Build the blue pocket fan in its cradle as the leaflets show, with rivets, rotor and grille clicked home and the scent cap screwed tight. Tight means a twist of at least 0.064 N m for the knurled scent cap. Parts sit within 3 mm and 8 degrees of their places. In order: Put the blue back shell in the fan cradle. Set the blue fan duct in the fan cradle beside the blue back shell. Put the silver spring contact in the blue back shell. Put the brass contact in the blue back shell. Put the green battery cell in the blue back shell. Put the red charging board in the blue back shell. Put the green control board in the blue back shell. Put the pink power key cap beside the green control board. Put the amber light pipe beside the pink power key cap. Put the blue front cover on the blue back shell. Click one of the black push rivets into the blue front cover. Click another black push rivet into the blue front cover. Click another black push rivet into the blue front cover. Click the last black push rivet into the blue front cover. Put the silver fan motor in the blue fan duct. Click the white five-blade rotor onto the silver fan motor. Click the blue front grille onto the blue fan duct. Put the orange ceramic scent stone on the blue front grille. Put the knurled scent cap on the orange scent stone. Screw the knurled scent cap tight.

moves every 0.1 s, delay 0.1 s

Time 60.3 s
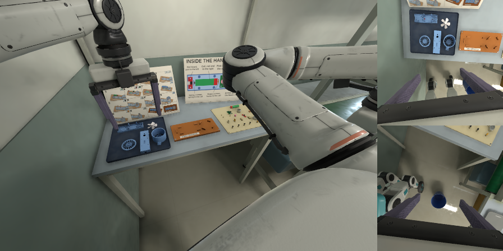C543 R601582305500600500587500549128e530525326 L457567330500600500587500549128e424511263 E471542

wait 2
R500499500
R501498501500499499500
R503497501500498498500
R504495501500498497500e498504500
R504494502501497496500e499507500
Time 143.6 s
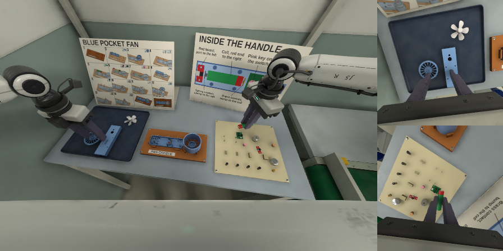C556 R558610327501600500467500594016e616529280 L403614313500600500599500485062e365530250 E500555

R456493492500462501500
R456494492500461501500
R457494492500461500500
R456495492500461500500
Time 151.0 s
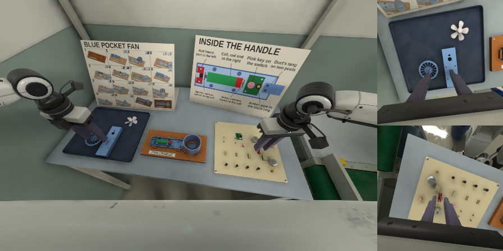C555 R572619304500600500400500493024e629534260 L403616313500600500599500485062e365530251 E500555

R500513500
R500511500
R500508500
hold
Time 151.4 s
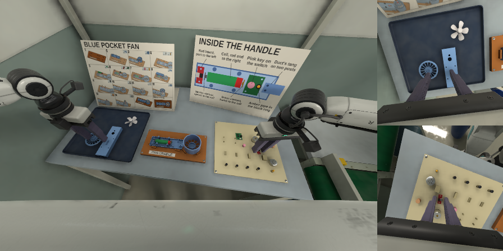C555 R572624304500600500400500493024e629536260 L403616313500600500599500485062e365530251 E500555

hold
R501502499500500500484
hold
hold
hold
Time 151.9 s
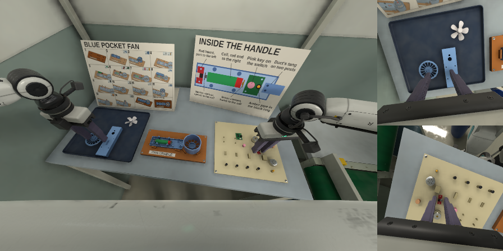C555 R572624304500600500400500493025e629536260 L403616313500600500599500485062e365530251 E500555

hold
hold
R500501500
R500497500500500500494
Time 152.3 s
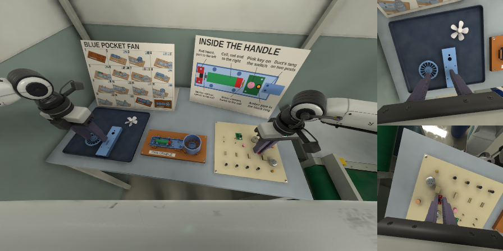C555 R572624304500600500400500493013e629536260 L403616313500600500599500485062e365530251 E500555

R499492500
R495489501
R490490503
R488495503
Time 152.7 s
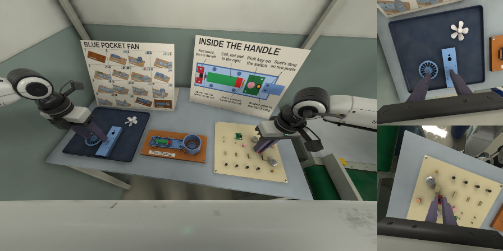C555 R571621304500600500400500493013e629535260 L403616313500600500599500485062e365530251 E500555

R490500502
R494503501
R498504501
R500505500
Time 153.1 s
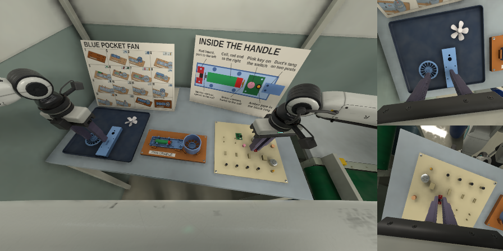C555 R567620305500600500400500493013e627535264 L403616313500600500599500485062e365530251 E500555

R501505500e499498502
R500504500
R500503500
R500504500
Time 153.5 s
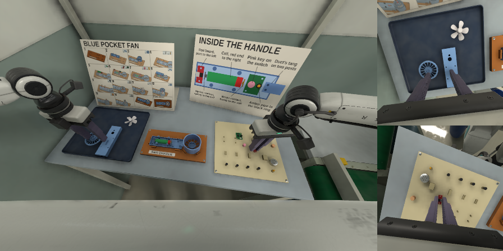C556 R567621305500600500400500493013e627534265 L403615313500600500599500485062e365530251 E500555

R500505500
hold
hold
hold
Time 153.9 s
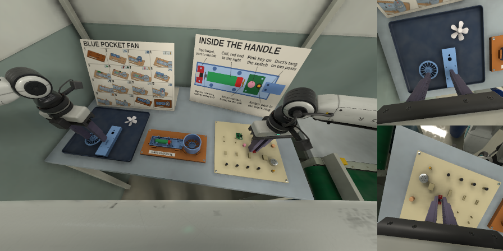C555 R567623305500600500400500493013e627535265 L403615313500600500599500485062e365530251 E500555

R500500500500500500533
hold
hold
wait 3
R500497500
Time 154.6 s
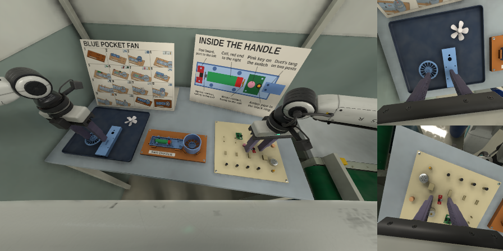C555 R567623305500600500400500493046e627535265 L403615313500600500599500485062e365530251 E500555

R500493500
R500489500500498500500
R500486500500495500500
R500486500500489500500
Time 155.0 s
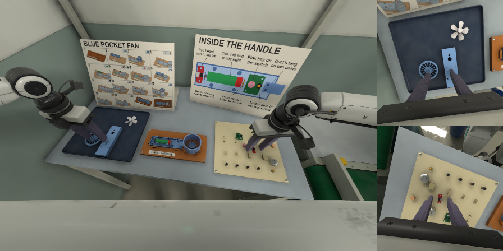C555 R567620305500600500400500492046e627534264 L403615313500600500599500485062e365530251 E500555

R500489500499481500500
R500492500499474500500
R499493500500468500500
R499495500500464500500
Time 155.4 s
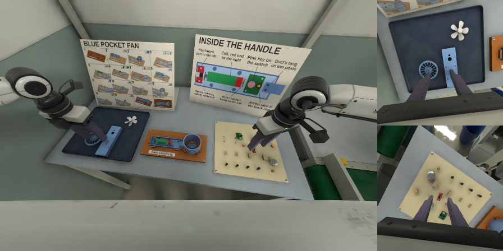C555 R566615305500600500406500465046e627533264 L403615313500600500599500485062e365530251 E500555

R500497500500463500500e500497500
R500499500500463500500
R499500499500463500500
R499500499500464500500
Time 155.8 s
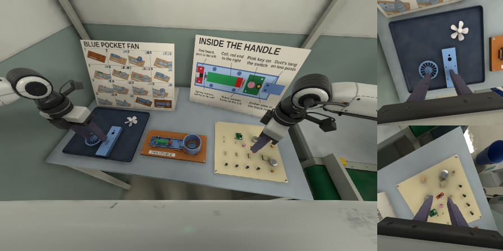C555 R566614305500600500439500421046e627532264 L403615313500600500599500485062e365530251 E500555

R499500500500465500500e500498500
R500501500500469500500
R500502500500475500500
R500502500500482500500
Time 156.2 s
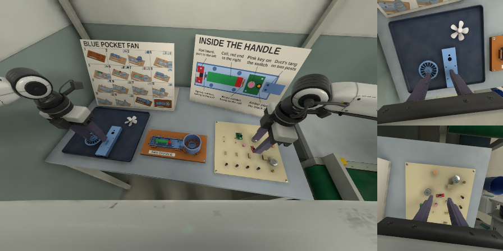C555 R566614305500600500487500401046e627532264 L403615313500600500599500485062e365530251 E500555

R500502500500488500500
R500501500499494500500
R500501500499498500500
hold
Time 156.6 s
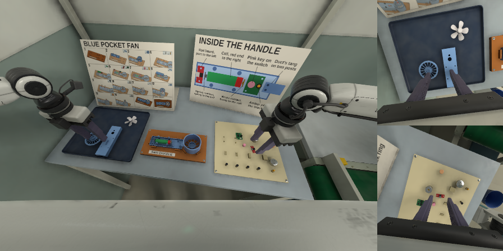C555 R566615305500600500507500400046e627532264 L403615313500600500599500485062e365530251 E500555

hold
hold
hold
R500504500
R500509499
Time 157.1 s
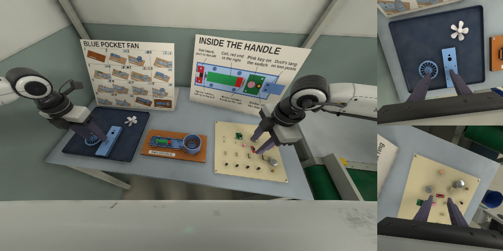C555 R566615305500600500508500400046e627532264 L403615313500600500599500485062e365530251 E500555

R500515499
R500519501
R500516501
R500510500e499501502
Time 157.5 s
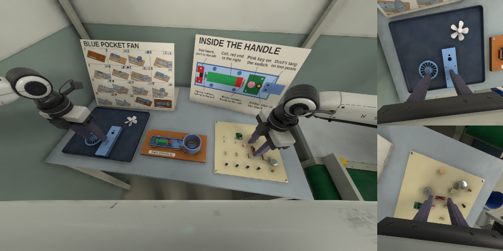C555 R566622305500600499507499400046e626534265 L403615313500600500599500485062e365530251 E500555

Re499499501
R500502500
hold
hold
R500502500500500500482
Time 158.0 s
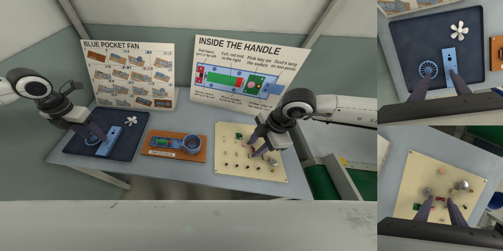C555 R566623305500600500507500400046e626535266 L403615313500600500599500485062e365530251 E500555

hold
hold
hold
hold
R500502500500500500495
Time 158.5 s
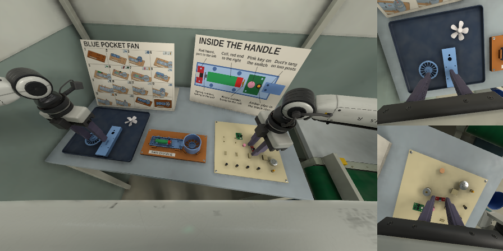C555 R566623305500600500507500400031e626535266 L403615313500600500599500485062e365530251 E500555

R500500500
R500496500
R496489500
R490483501500501500500
R480481502
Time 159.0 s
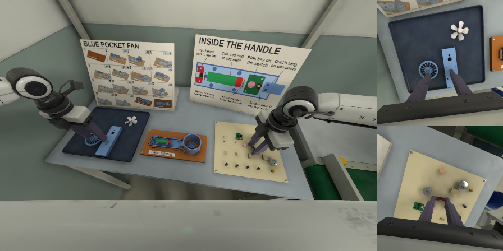C555 R565621305500600500507500400031e626534266 L403615313500600500599500485062e365530251 E500555

R467481503500502500500
R455483504500503500500e474490535
R446485505500503500500e463490542
R441488505500503500500e455492543
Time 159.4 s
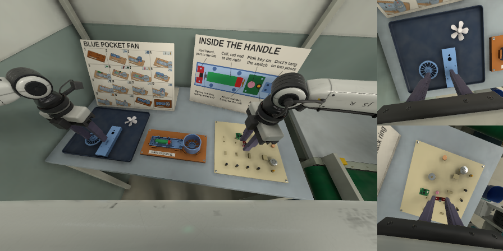C555 R551613306500600500504500400031e619531276 L403615313500600500599500485062e365530251 E500555

R439490505500503500500
R438492505500503501500
R437495505500503501500
R437496505501503501500
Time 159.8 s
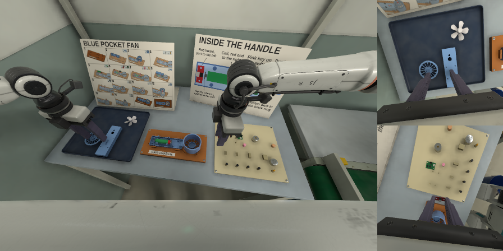C555 R525608308501600499499499400031e597528294 L403615313500600500599500485062e365530251 E500555

R437497505501504501500
R437499506501504501500
R438501506501503501500
R438502506501503501500
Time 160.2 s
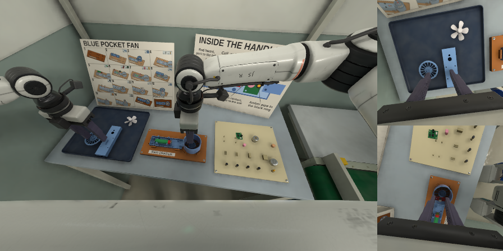C555 R497607310501600499494499400031e570529303 L403615313500600500599500485062e365530251 E500555

R440505506501503501500
R445508505501503501500
R453510505501502502500
R466512504501501502500
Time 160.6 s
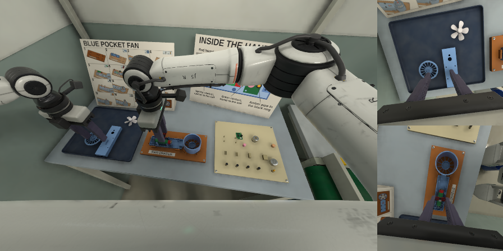C555 R470609312501600499489499401031e543532302 L403615313500600500599500485062e365530251 E500555

R479512504501501501500
R489510503
R495506502
hold
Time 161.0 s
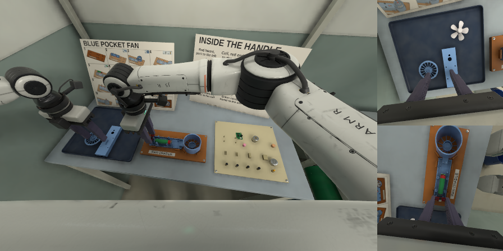C555 R459613313500600500487500401031e532536299 L403615313500600500599500485062e365530251 E500555

R500501501
hold
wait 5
R500503500
R500506501500501500500
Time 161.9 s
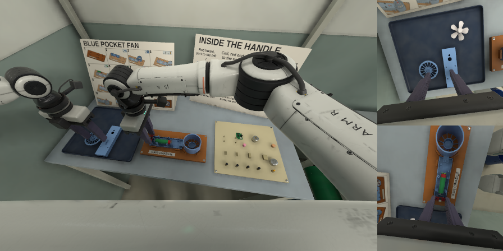C555 R459614313500600500487500401031e532536299 L403615313500600500599500485062e365530251 E500555

R500508501
R500509500
R500508500
R500506500
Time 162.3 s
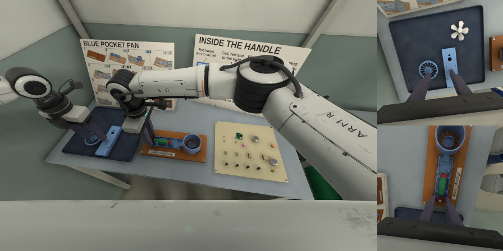C555 R459617314500600500486500401031e532538299 L403615313500600500599500485062e365530251 E500555

hold
hold
hold
R500500500500500500514
hold
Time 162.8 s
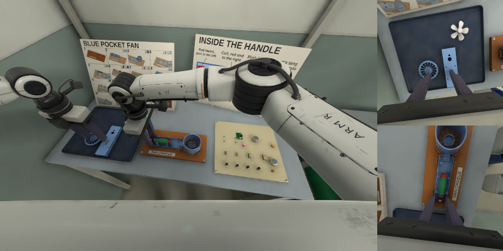C555 R459619314500600500486500401031e531538299 L403615313500600500599500485062e365530251 E500555

hold
hold
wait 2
R500497500
R500492500
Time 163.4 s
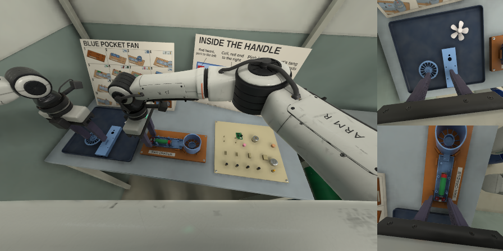C555 R459619314500600500486500401045e531538299 L403615313500600500599500485062e365530251 E500555

R504486500
R511481501
R524481502
R539485503500499500500
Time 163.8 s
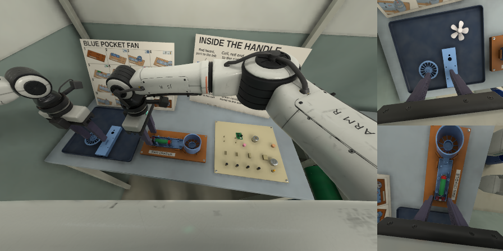C555 R461613314500600500486500401045e534535300 L403615313500600500599500485062e365530251 E500555

R552489505
R561492505499499500500e560487506
R565496505e562490501
R566498505499499499500
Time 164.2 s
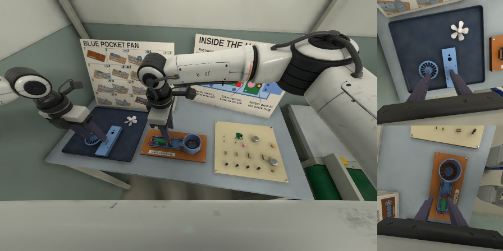C555 R483608316499600501488501401045e557530304 L403615313500600500599500485062e365530251 E500555

R567501504499498499500
R567503505
R566504505
R566505505499499499500
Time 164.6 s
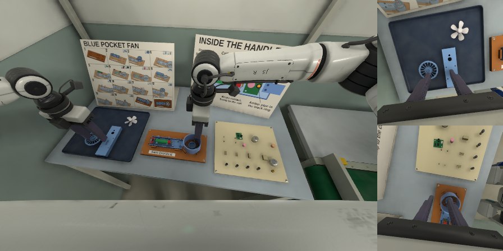C555 R512608318499600500490500401045e584529300 L403615313500600500599500485062e365530251 E500555

R565508505
R563510505500499499500
R556511504500499499500
R546513503500499499500e527502476
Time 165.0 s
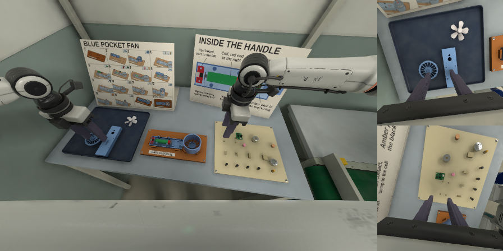C555 R540611320499600500491500400045e607531287 L403615313500600500599500485062e365530251 E500555

R532513502
R518511501
R508508500
hold
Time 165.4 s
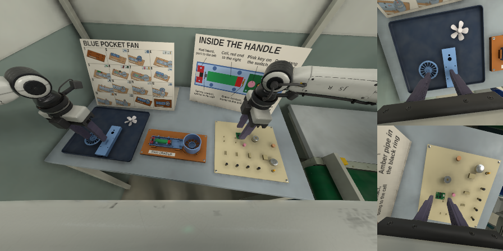C555 R555616321499600500492500400045e616532280 L403615313500600500599500485062e365530251 E500555

hold
R500500501
hold
R500500500
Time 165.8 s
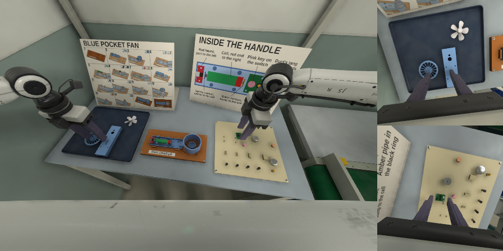C555 R556617321500600500492500400045e616532279 L403615313500600500599500485062e365530251 E500555

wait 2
R500503500
R500507500
R500511500
R499513500
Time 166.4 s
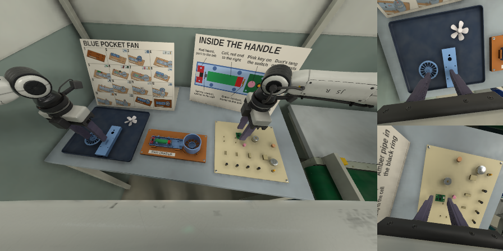C555 R556618321500600500492500400045e616533280 L403615313500600500599500485062e365530251 E500555

R499512500
R500508500
R500504499
hold
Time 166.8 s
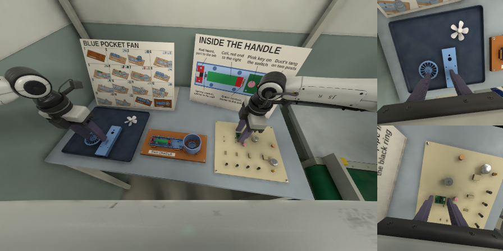C555 R556623321500600500492500400045e615535280 L403615313500600500599500485062e365530251 E500555

hold
R500502499499500500484
hold
hold
hold
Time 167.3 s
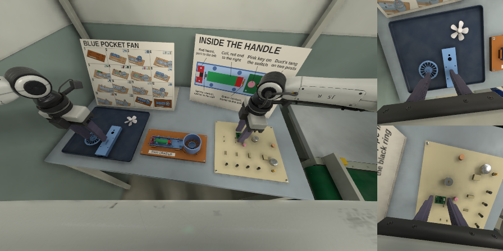C555 R556623321500600500492500400045e615535281 L403615313500600500599500485062e365530251 E500555

hold
hold
R500499499500500500494
R500495499
R496489500
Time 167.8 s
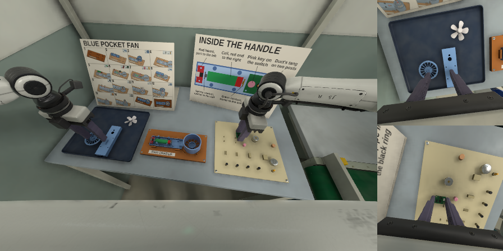C555 R556623321500600500492500400033e615535280 L403615313500600500599500485062e365530251 E500555

R488483498
R476480496
R462480495
R450481493499501500500e469488526
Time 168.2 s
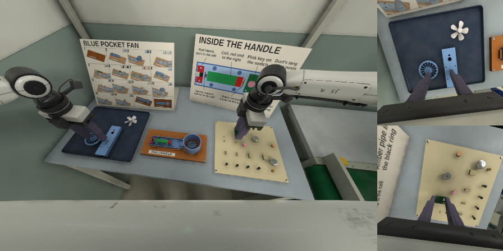C555 R550616320500600500492500400033e613532282 L403615313500600500599500485062e365530251 E500555

R442482491500502500500
R437485490500502500500
R434488490
R434492491500501501500
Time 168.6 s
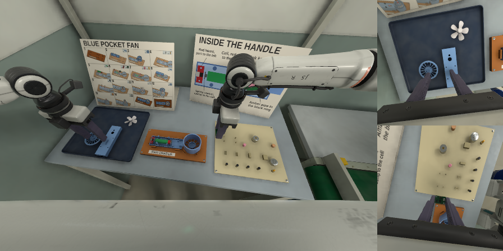C555 R525608316501600500490500401033e596528295 L403615313500600500599500485062e365530251 E500555

R434497490500502501500
R439503491
R448510492501501501500
R462514494501501501500
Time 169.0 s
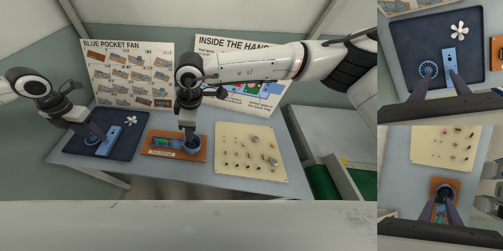C555 R497607312501600499488499401033e570529303 L403615313500600500599500485062e365530251 E500555

R477516497
R489513499
R496508500
R499503501
